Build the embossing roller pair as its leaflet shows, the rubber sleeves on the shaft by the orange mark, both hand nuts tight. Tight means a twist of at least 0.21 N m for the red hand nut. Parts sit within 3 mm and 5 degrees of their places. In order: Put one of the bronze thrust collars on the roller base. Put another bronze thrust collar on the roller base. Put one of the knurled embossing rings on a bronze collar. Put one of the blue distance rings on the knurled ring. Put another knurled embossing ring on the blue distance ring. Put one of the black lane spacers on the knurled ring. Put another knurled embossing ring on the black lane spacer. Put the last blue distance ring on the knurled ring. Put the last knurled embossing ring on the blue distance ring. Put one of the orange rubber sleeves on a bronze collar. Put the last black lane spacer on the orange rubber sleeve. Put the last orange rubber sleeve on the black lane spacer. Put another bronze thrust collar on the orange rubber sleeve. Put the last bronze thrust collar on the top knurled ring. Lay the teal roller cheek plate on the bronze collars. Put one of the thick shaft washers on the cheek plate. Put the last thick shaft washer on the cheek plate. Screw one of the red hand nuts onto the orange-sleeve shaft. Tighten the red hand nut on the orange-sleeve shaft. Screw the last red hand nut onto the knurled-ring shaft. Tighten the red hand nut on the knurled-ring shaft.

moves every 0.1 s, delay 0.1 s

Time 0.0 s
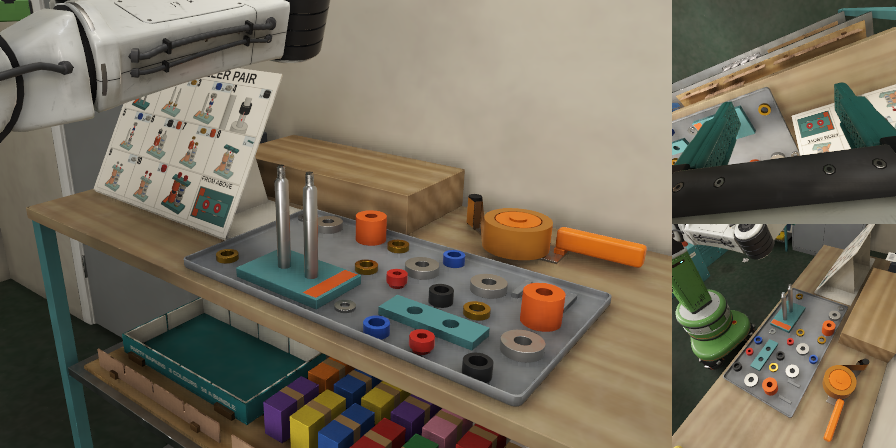C521 R416539477500600500436500577094e486508444

hold
R500508500e503498497
R500522500e506492493
R500533499e508491491
R501536499e506502494
R511526499499503502500
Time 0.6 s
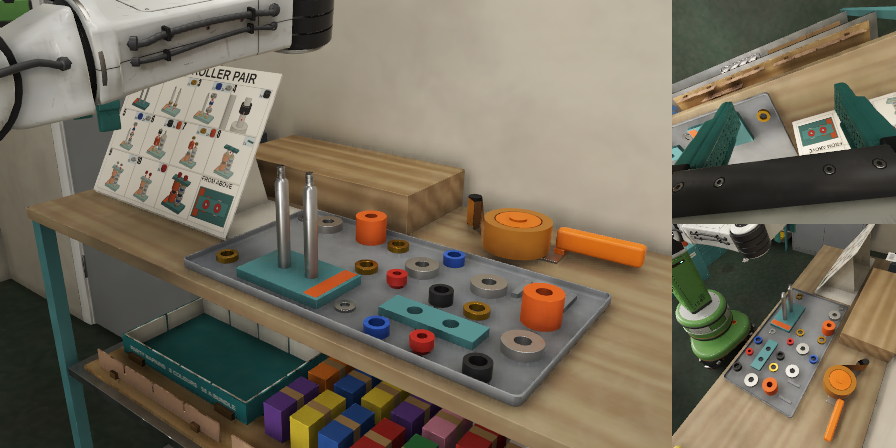C521 R416551477500600500436500577094e488506441

R526509500497506503500
R542494499496511506500
R553487499495515508482e533495456
R560484499494518510500e533493450
R561484499494520511462e528501452
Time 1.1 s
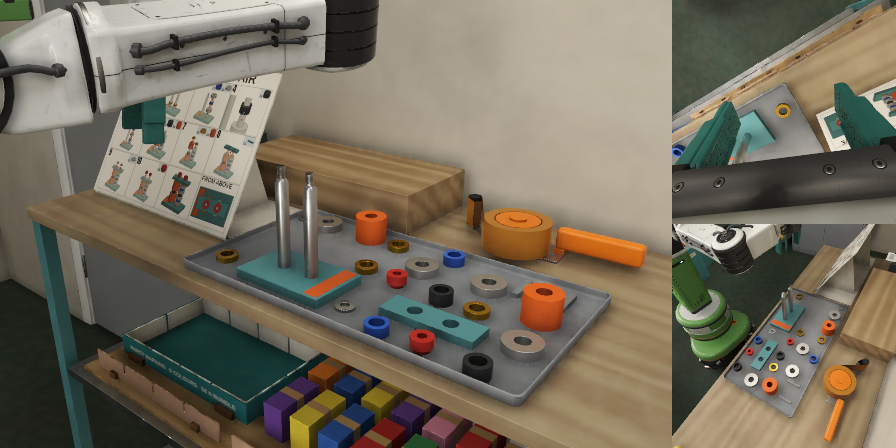C521 R435550477490599495451500587094e499509428

R561486499495522513500e524512454
R561487499495523514500e520512456
R562491499496523515500e516515459
R562495499498523515477
R562500499499524515500
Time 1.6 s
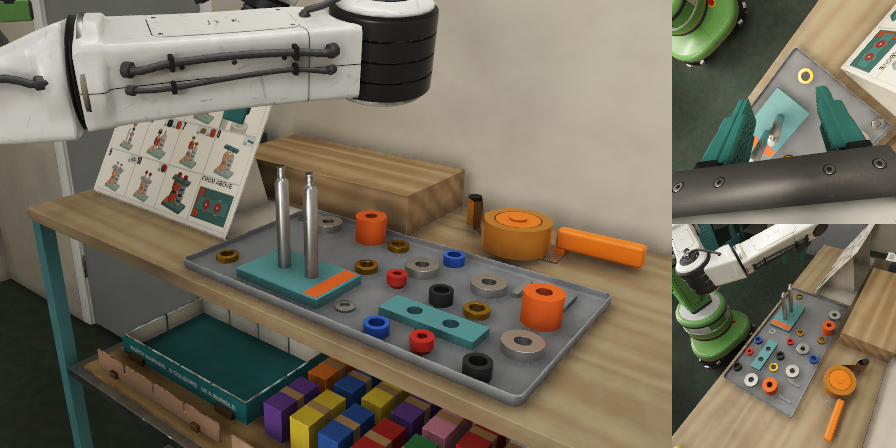C521 R471544476460591498494500600052e512515400

R562505499500524515500
R560514499502523514500
R556523499503521513500
R548535499504520512500
R539545500504518510500
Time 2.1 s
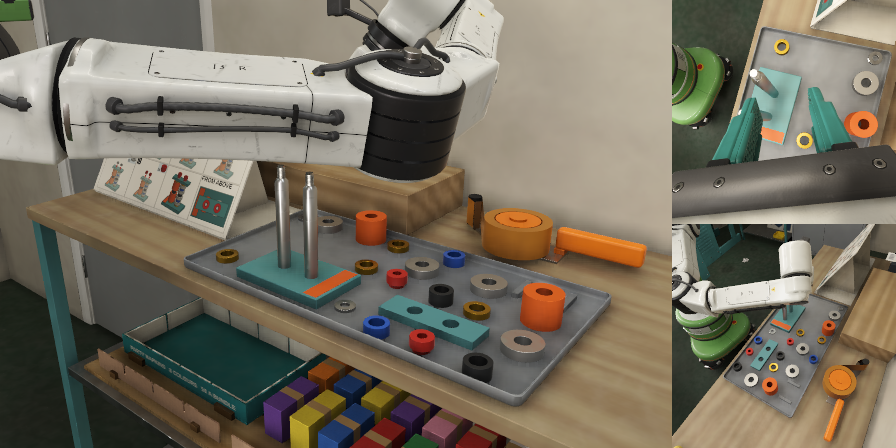C521 R499551475442579519531500595047e514526387

R526546500503514508500
R514539500503510505500
R506525500502506503500
hold
R500501500
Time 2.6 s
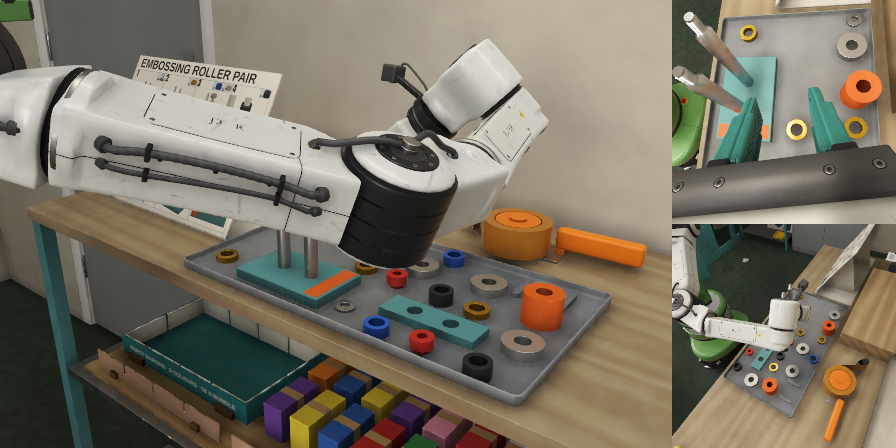C521 R510570474438570535550500587047e511543380

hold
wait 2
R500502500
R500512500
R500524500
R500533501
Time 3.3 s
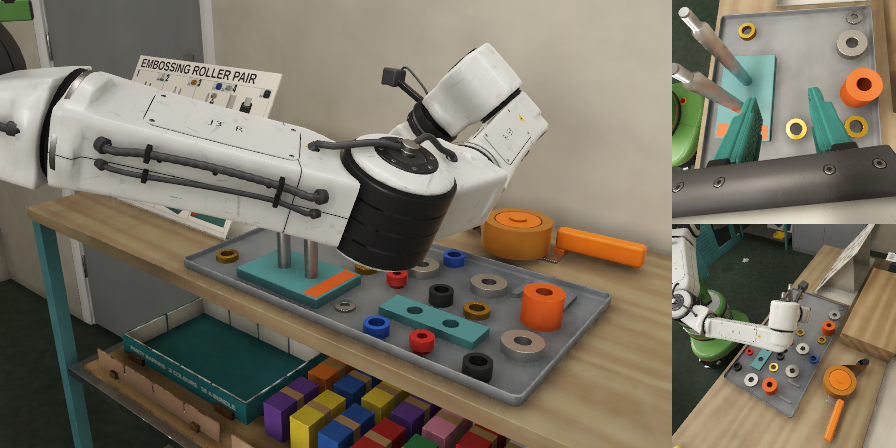C521 R510572474439571535549500587047e511543380

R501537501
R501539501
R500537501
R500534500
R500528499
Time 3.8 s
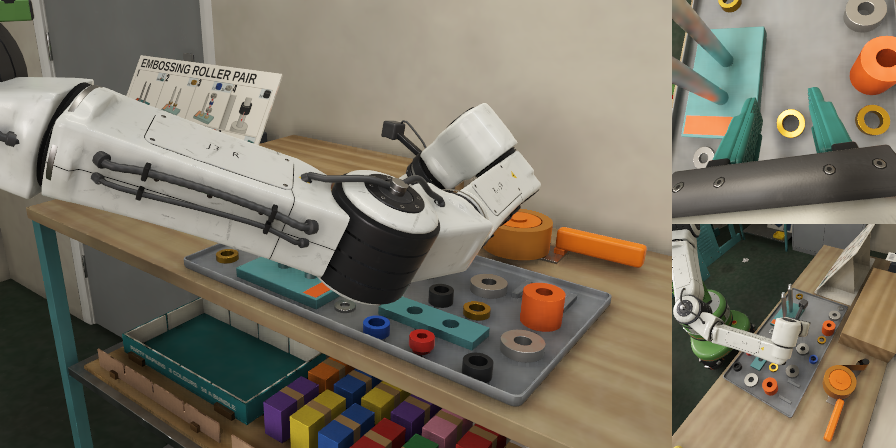C521 R510593475438571535549500587047e507554382

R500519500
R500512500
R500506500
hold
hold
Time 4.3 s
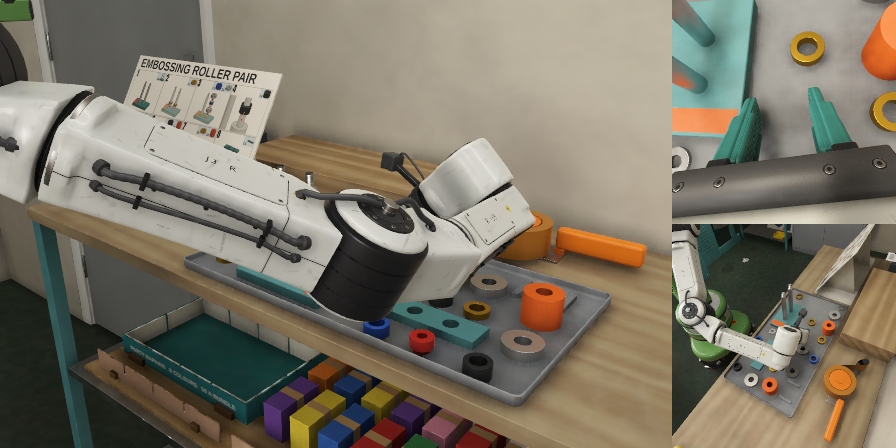C521 R510601475438571535549500587047e506556382

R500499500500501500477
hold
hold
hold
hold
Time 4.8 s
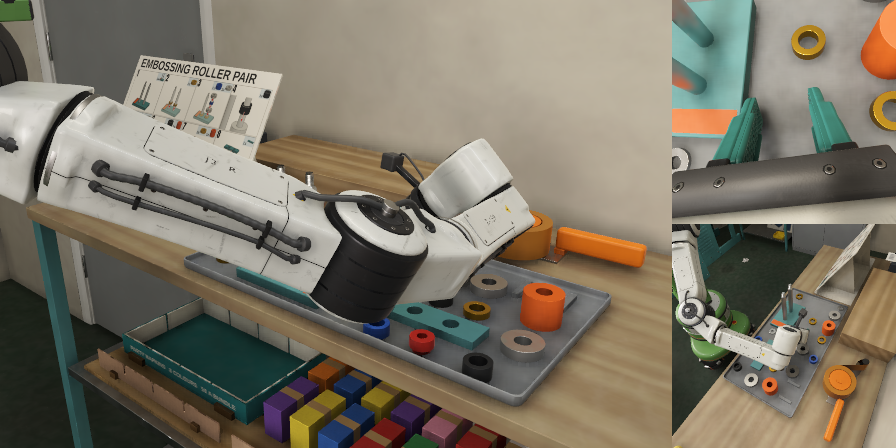C521 R510601475439571535550500586047e506556382

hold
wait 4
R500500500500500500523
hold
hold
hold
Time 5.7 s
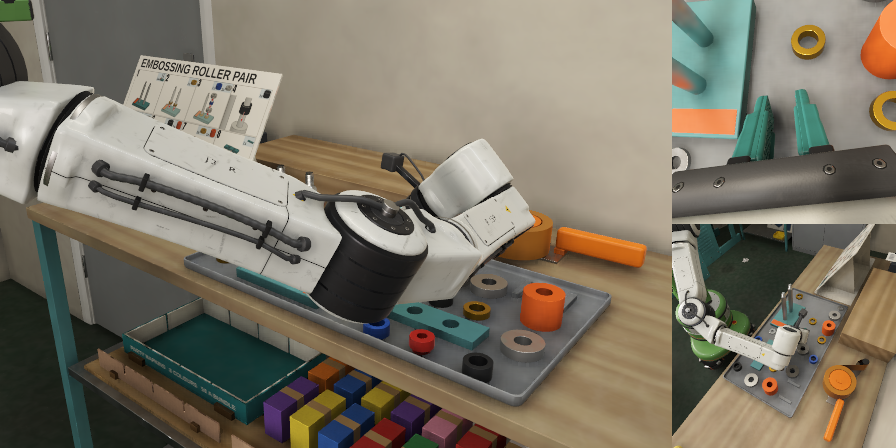C521 R510601475439571535550500586024e505556382

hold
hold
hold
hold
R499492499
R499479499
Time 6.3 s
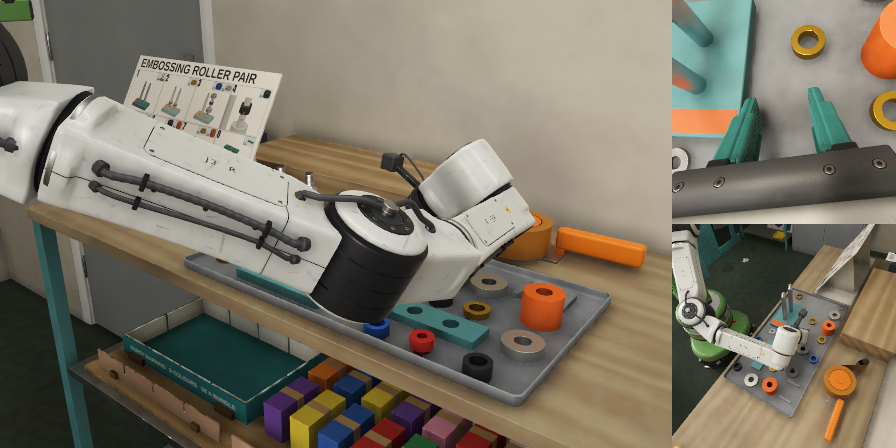C521 R510601475439571535550500586047e505556382

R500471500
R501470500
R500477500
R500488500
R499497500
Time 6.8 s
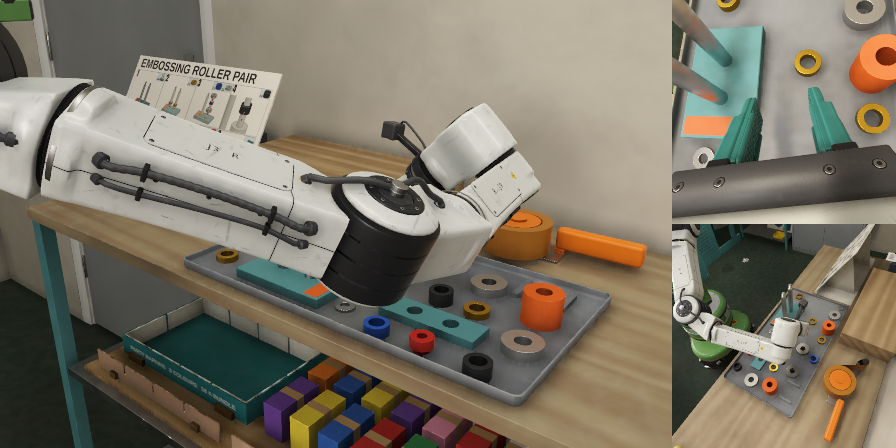C521 R510588475439571535550500586047e508551381

hold
hold
R495493506
R489488514
R480493527
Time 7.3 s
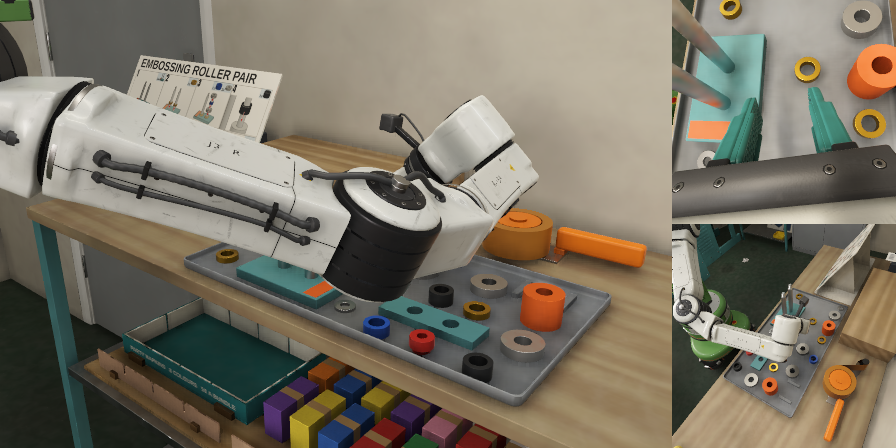C521 R508585478439571535550500587047e508550382

R474503536
R474508534
R482507524
R491504513
hold
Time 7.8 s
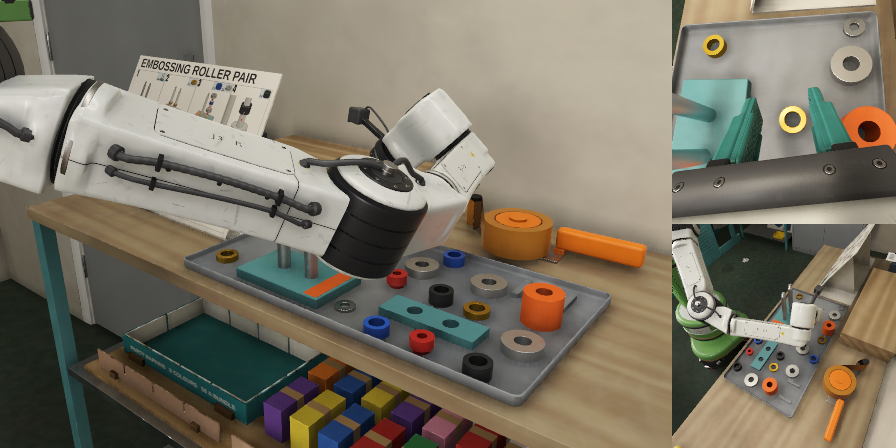C521 R498588492439571535550500587047e506551393

R499500500
hold
hold
R500511500
R500523500
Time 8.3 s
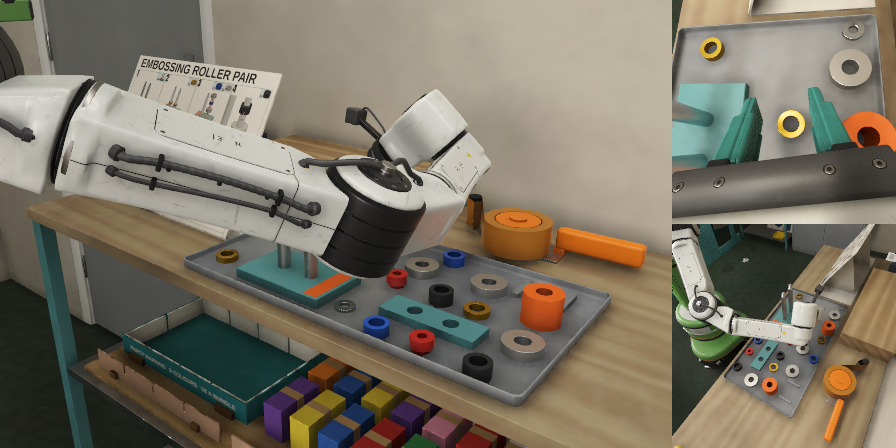C521 R498589492439571535550500586047e506552393

R500527500
R500523500
R500517500
R500511500
R500505500
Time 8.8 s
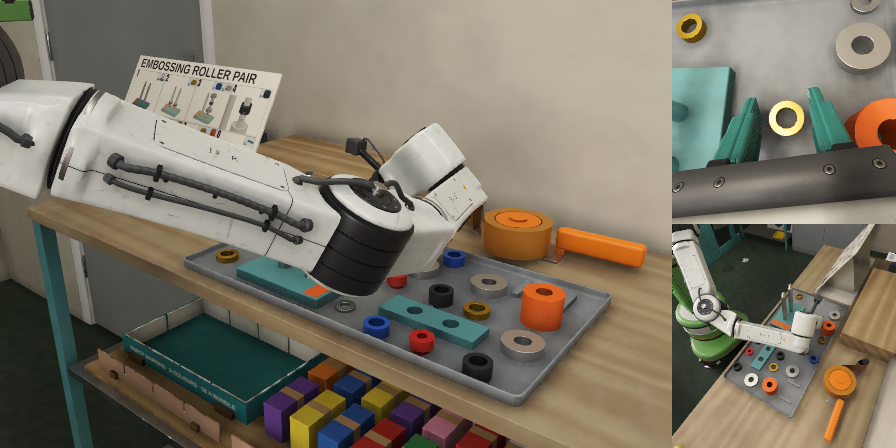C521 R498600492439570535550500587047e504557394

hold
hold
R500500499500500500477
hold
hold
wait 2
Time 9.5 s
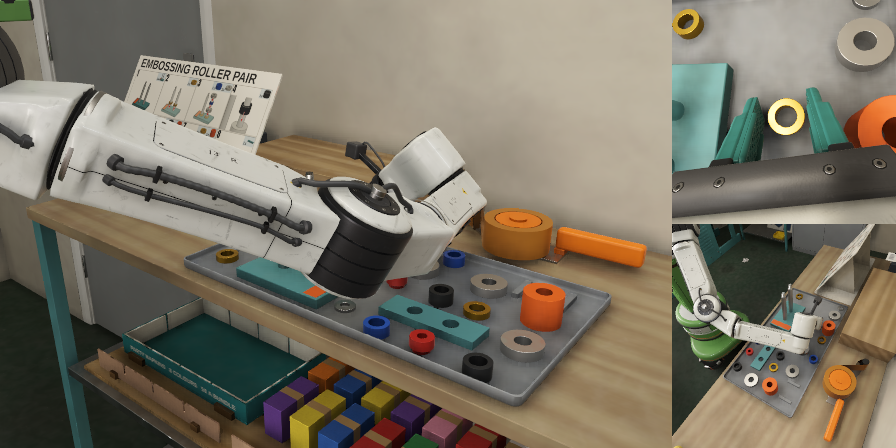C521 R498601492439571535550500587035e504557394

hold
hold
hold
R500486500
R500471500
R499456497500498499500
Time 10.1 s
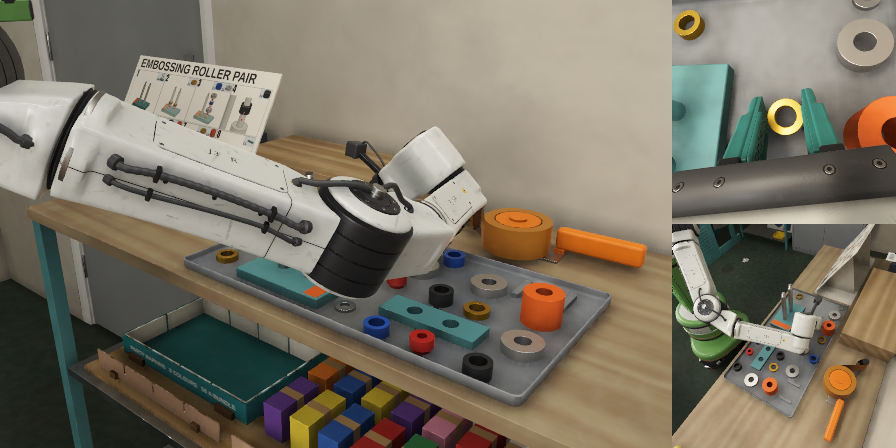C521 R498597492439571535550500586034e505554394

R498448493500497500500
R496443486500496500500
R495444478500495500500
R493446472500494501500
R491451466500493501500
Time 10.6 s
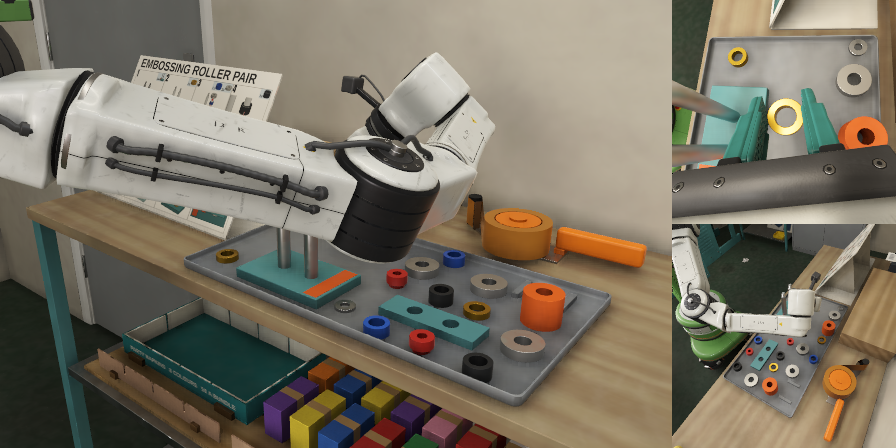C521 R496570485437571531545500590034e511542387

R489459459500493501500
R488469455500494501500
R489484459500495501500
R491495469
R495501483
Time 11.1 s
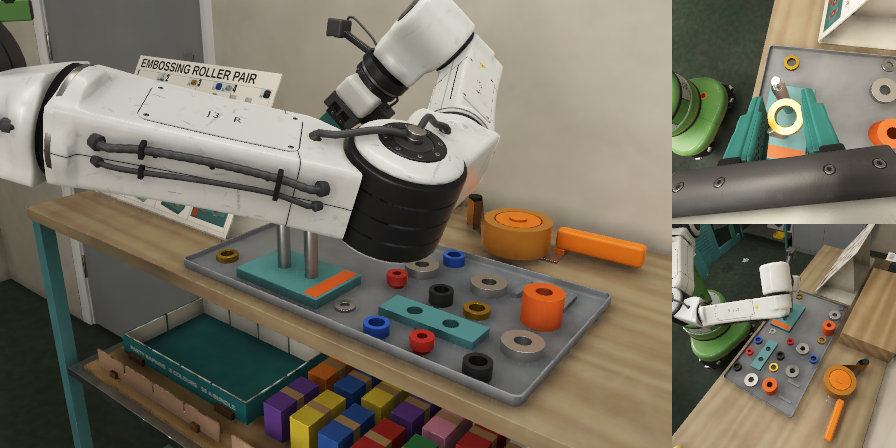C521 R490554464434571525536499593034e512540372

R498501494500499500500
hold
hold
hold
R500507500
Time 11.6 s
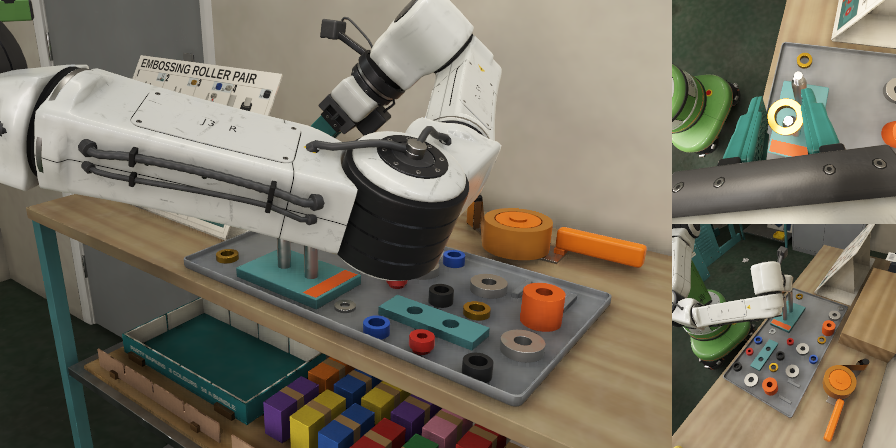C521 R489554462434571525535500594034e511540371

R500515500
R500519500
R500518500
R500519500
R500520500
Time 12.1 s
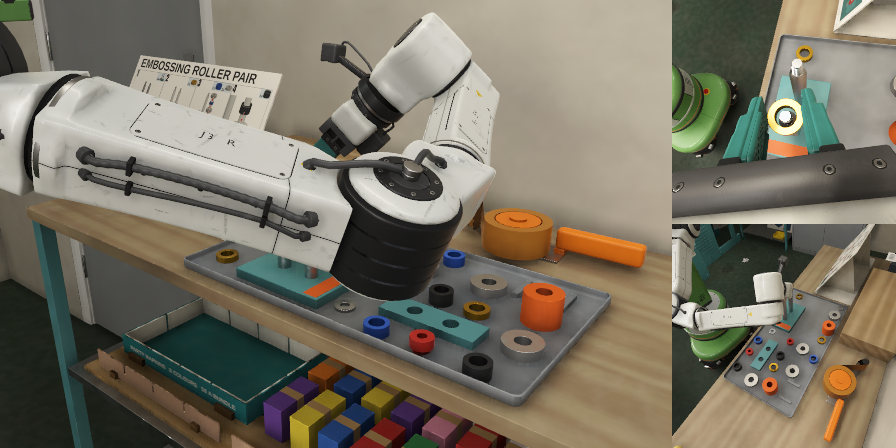C521 R489563462434571525535500594034e510544370

R500525500
R500530500
R500534500
R500537500
R500538500
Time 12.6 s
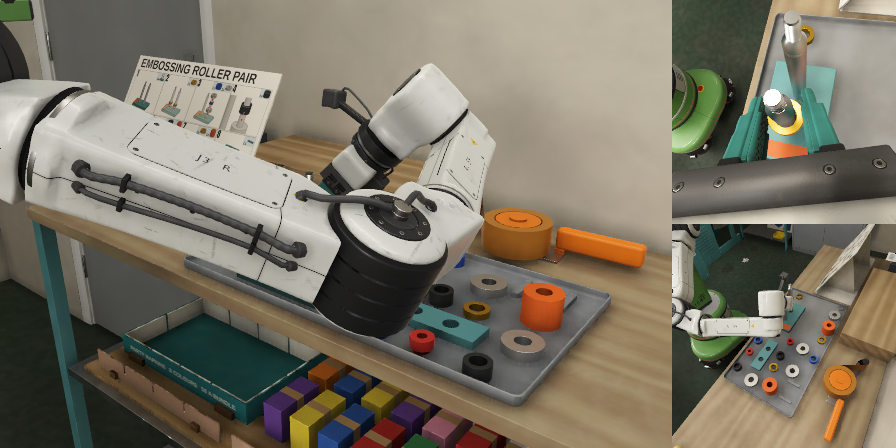C521 R489580462434571525535500594034e507554369

R500536500
R500532500
R500526500
R500518500
R499510499500500500514
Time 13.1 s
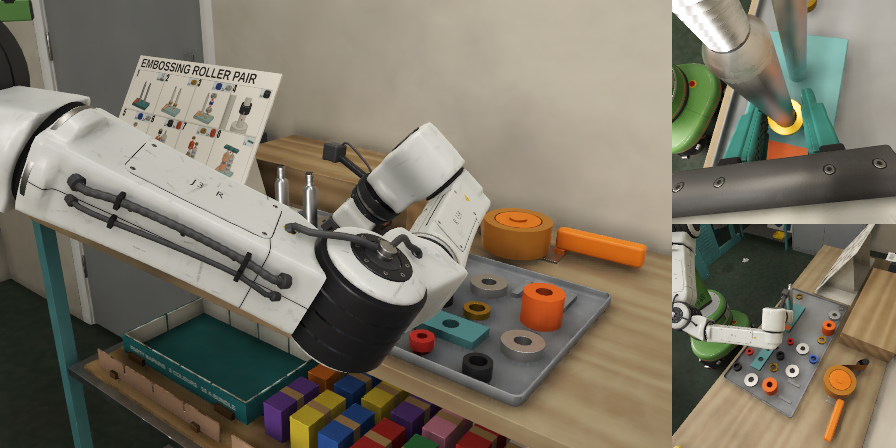C521 R489596462434571525535500594034e503561369

R499504500500500500508
R500501500
R500500500
hold
hold
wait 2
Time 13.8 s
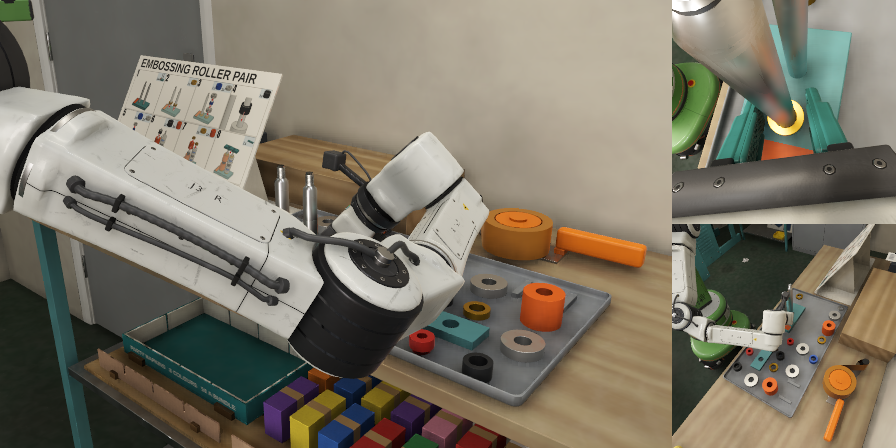C521 R489597462434571525535500594042e503561369

R507492497
R516484494500501500500
R528482490500508500500
R538485488500516500500
R545488486500523500500
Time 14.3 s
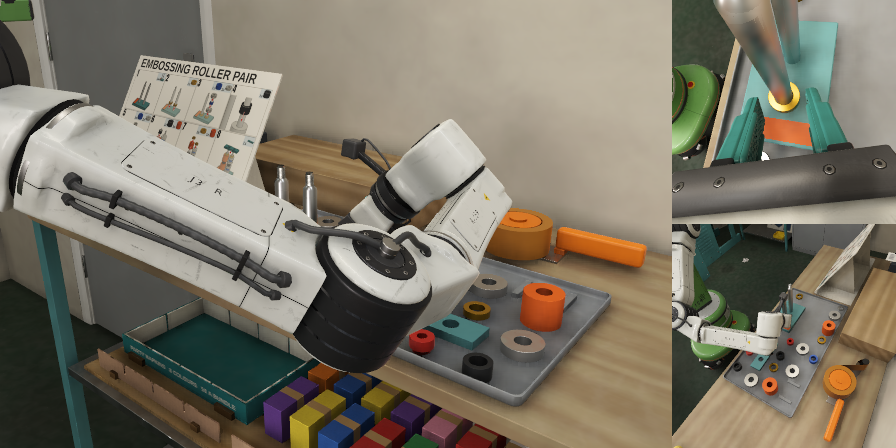C521 R500591458437571532545500589042e504558364

R547491485500526500500
R546493485500528500500
R545495485500529500504
R544496486500529500500
R545497485500528500500
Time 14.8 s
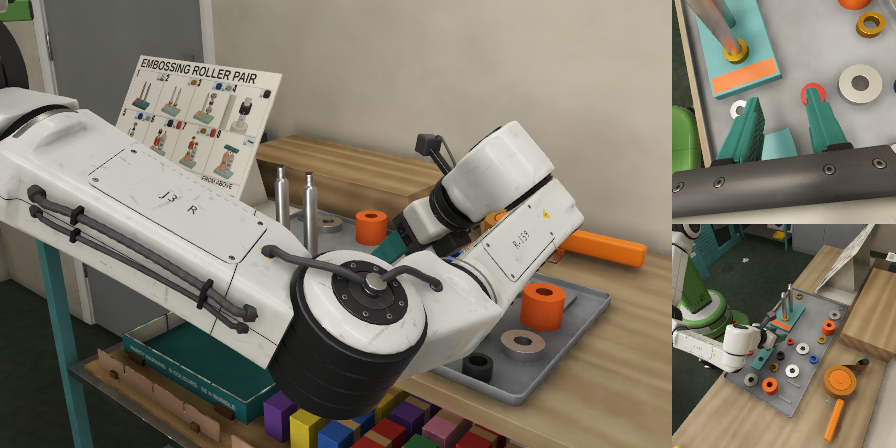C521 R524587450460571559583500556046e500558348

R547499485500528500500
R548500484500526500500
R540502487500520500500
R528503490500513499500
R514502495
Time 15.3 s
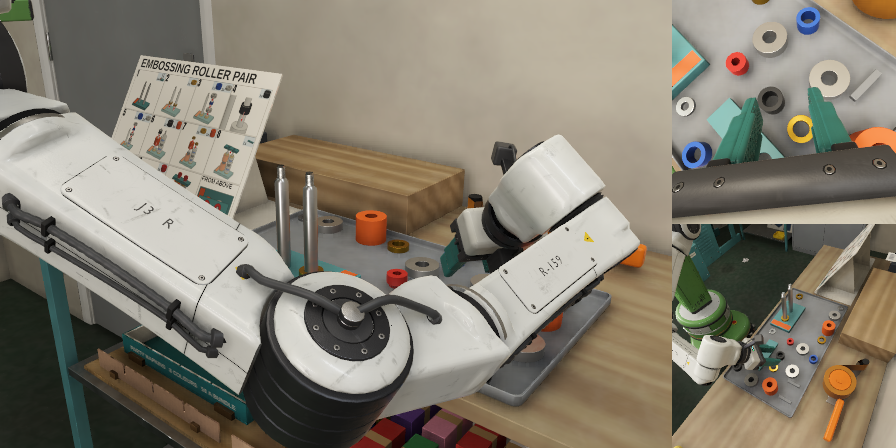C521 R546588442486571570598500519046e498558342

hold
R500500501500500500500
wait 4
R499499500
hold
hold
hold
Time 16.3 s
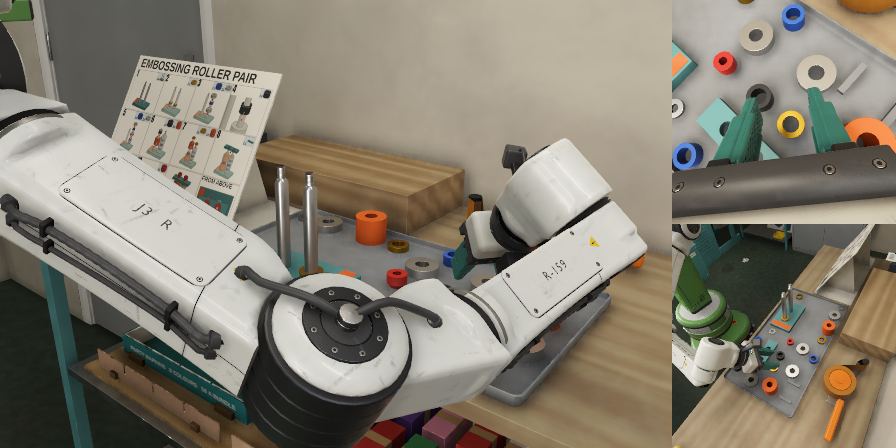C521 R547588442487570570598500518046e498558342

R500511500
R500522500
R499527500
R499524500
R500517500
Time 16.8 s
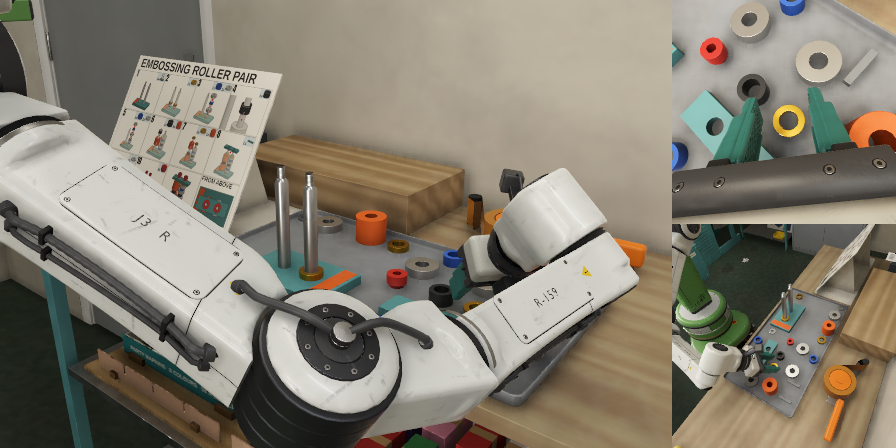C521 R547597442487570570598500518046e496561343

R500511500
R500505500
hold
hold
R500500499499500500477
hold
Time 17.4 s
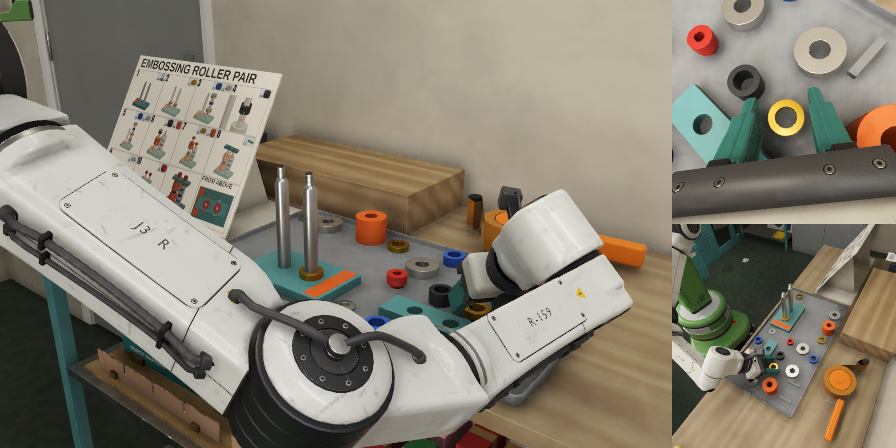C521 R547601442487571570598500518046e495563344

R500500500500500500500
hold
hold
R499499500
hold
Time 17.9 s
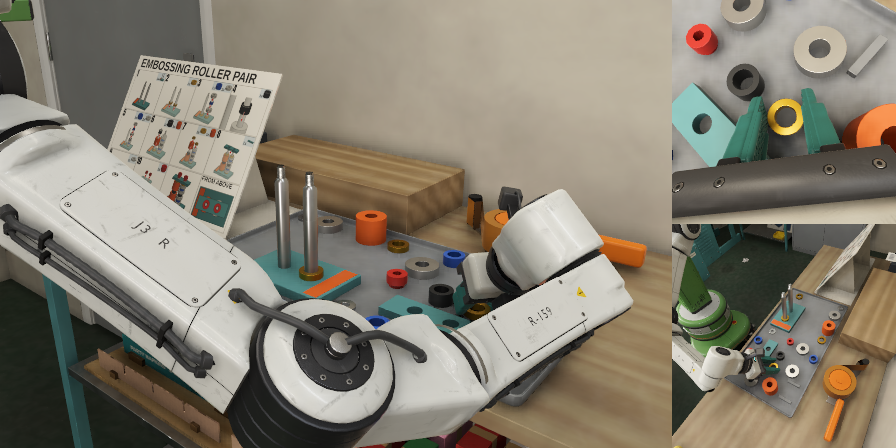C521 R547601442487571570598500518034e495563344

hold
hold
hold
R499489500500502500500
R496477502500504500500
R486465506500511500500
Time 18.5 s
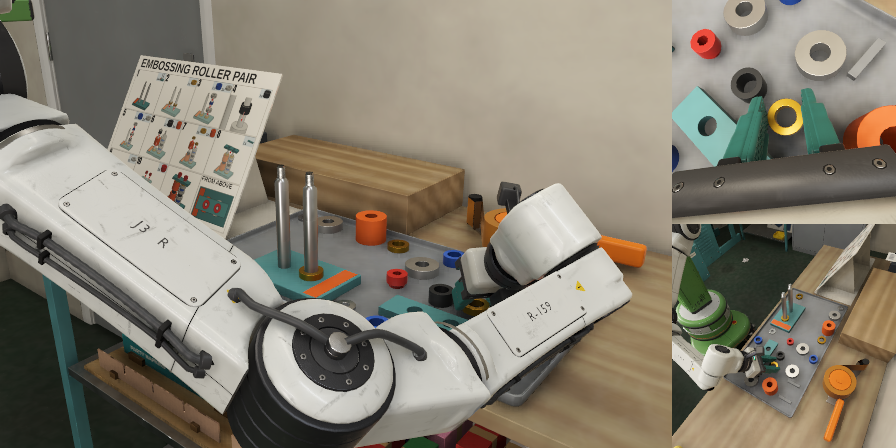C521 R546596442489571570599500515034e495562342

R476459510500519500500
R469457512500524500500
R467459514500526500500e497494488
R466463515500527501500e498508505
R467465515500528501500e505506515
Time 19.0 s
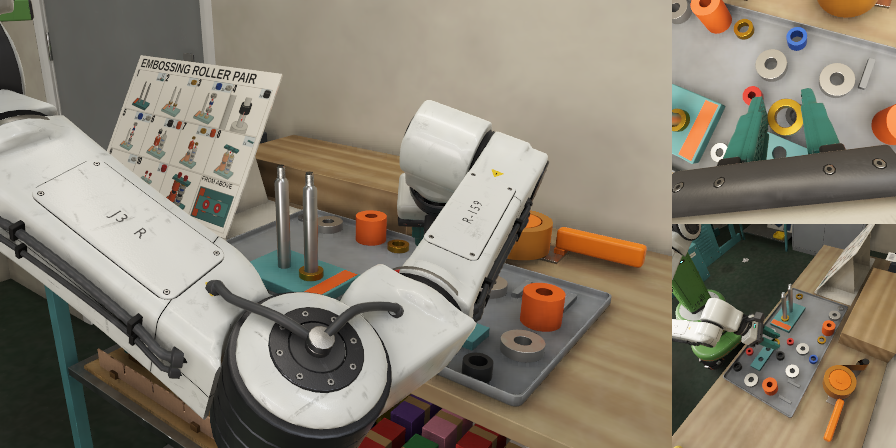C521 R532577448516571568598499478034e494557334

R467467514500529500500e515494523
R466468514500530500500
R464469516500531500500
R463471517500531500500e536460565
R460474517500531500500e536438577
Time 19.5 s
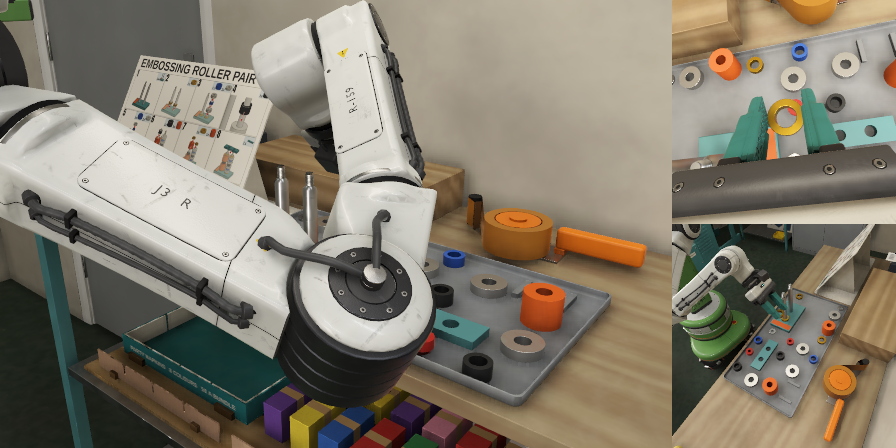C521 R512559457551571549569500427034e506549356

R458476518499530500500e528425589
R456483519499528500500e514425593
R456492519499525501500
R459498517499522501500e484424580
R466503514499517500500e480439562
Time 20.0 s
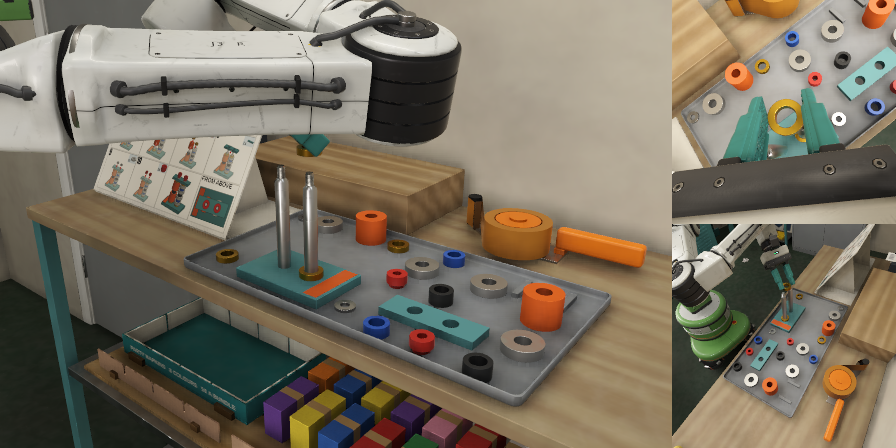C521 R492552466567571522531500405034e514519392

R475507510500512500500e482467543
R487507505500506501500e490490522
Re497497506
hold
hold
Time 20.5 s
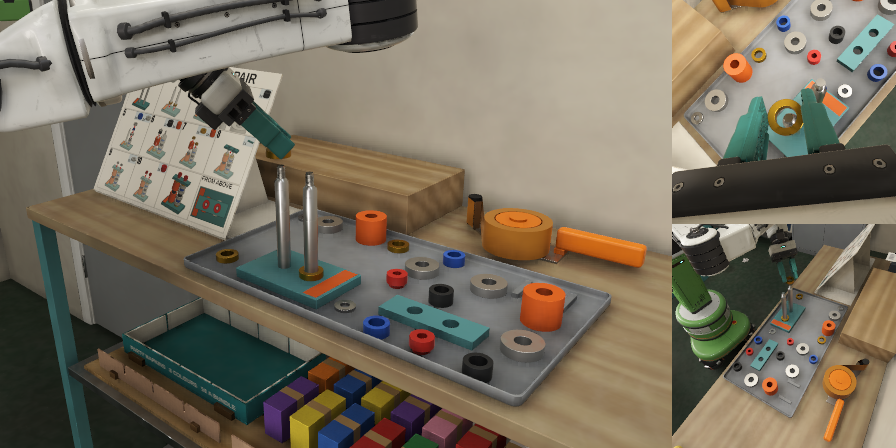C521 R484554470570571512517500401034e507502412

hold
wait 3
R501499499
hold
hold
R499500500
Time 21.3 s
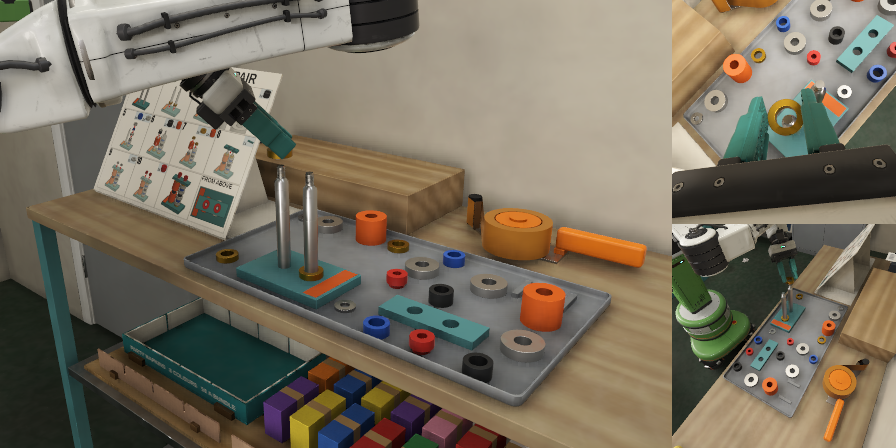C521 R484554470569571512517500401034e507502411

hold
R500505500e499497501
R501512500e497493503
R501516501e496489504
R500518500e495489505
R500519499e495489505
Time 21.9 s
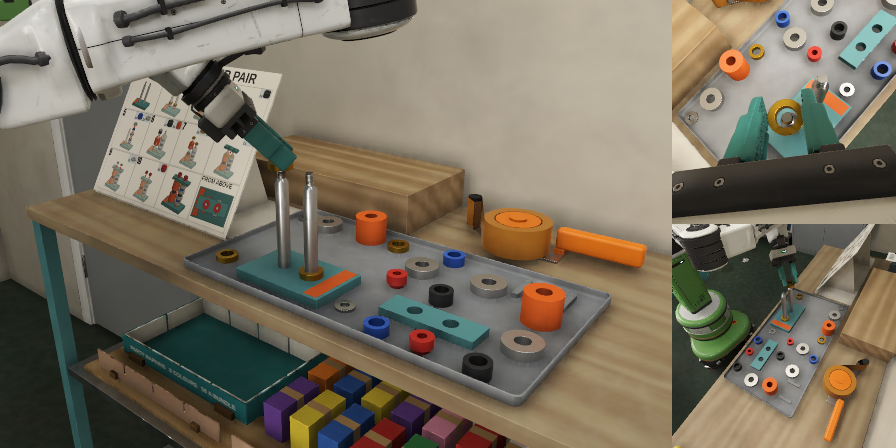C521 R484561470570571512517500401034e506498413

R500519500500500500500e495491507
R499522500e494493510
R499528500e493497513
R500533500e496509512
R500535499e499519510
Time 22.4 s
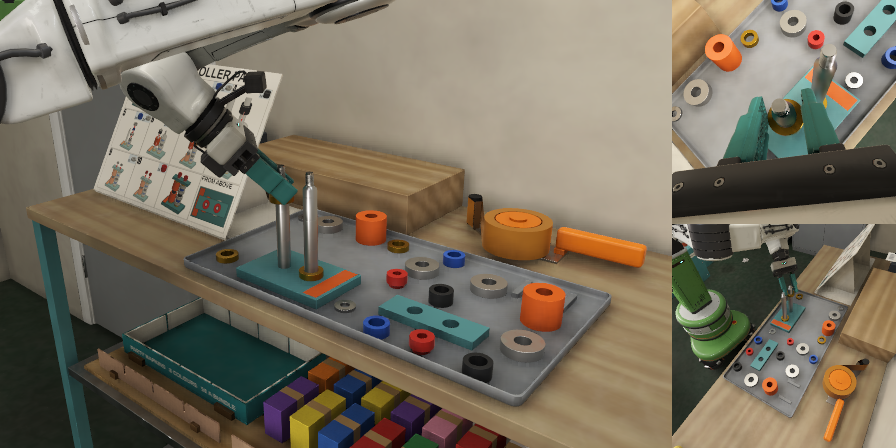C521 R484575470570570512517500401034e503497418

R500537499
R499537499
R499534500
R499528500
R500521499
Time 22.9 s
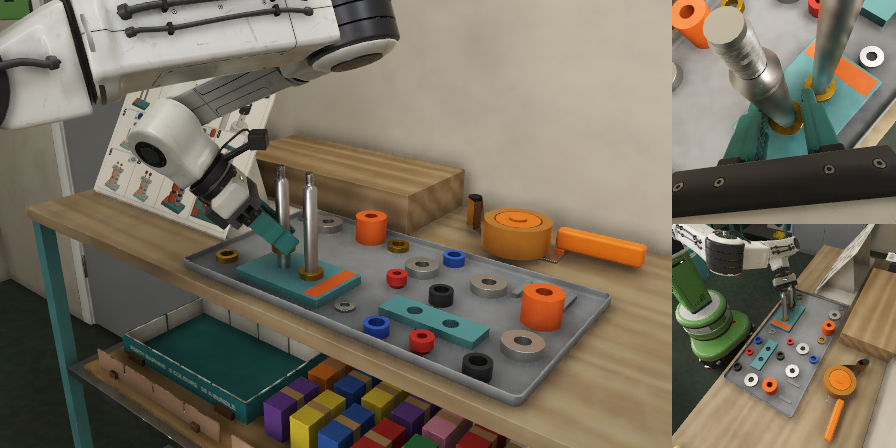C521 R484593470570571512517500401034e502510423

R500513499500500500514
R500506500500500500508
R500502500
hold
hold
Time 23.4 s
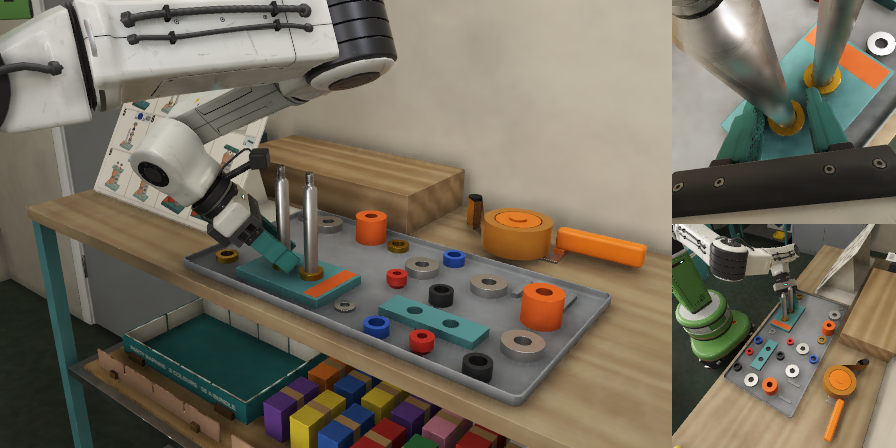C521 R484597470570571512517500401048e502513423

hold
hold
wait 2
R493487499
R487474497
R481460497e493467507
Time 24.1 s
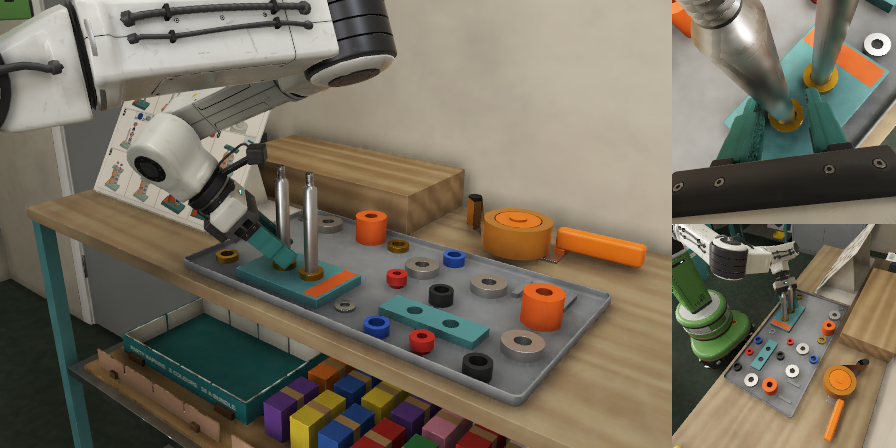C521 R482593470570571512517500401042e502512423

R479452496e488454509
R485445497500501501500e490452499
R496443498499502502504
R511444500499503503500
R524448501499504504514
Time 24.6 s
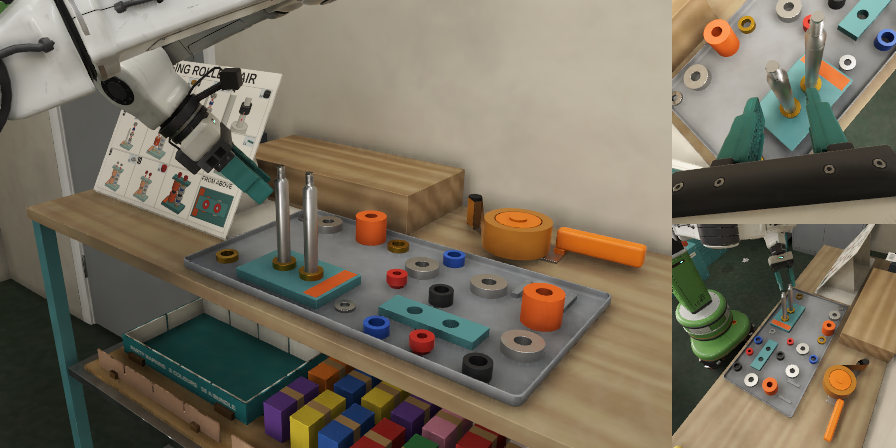C521 R476567468569572511516500401042e499491423

R540462502499504504500
R552478503500503504500
R558496504500503504500
R559509504500504504506
R557521504500504504500
